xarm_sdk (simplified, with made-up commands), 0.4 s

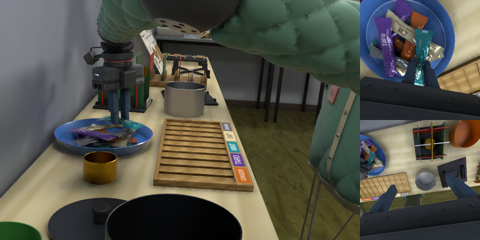R 614 -293 309, 0 0 -100, 0 -100 0, 110. L 661 -14 57, -6 1 -100, -75 -66 3, 17. Camera 579 915 328, -6 -96 -28, -100 4 6
right.set_servo_cartesian([613.8, -292.8, 309.4, -180.0, 0.2, 0.0])
right.set_gripper_position(850)
left.set_servo_cartesian([661.5, -14.3, 56.7, 178.1, 2.8, -48.9])
left.set_gripper_position(135)

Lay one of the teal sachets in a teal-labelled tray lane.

right.set_servo_cartesian([613.4, -292.9, 309.6, -180.0, 0.1, 0.0])
left.set_servo_cartesian([662.5, -14.1, 92.5, 179.9, 0.1, -48.8])
left.set_gripper_position(131)
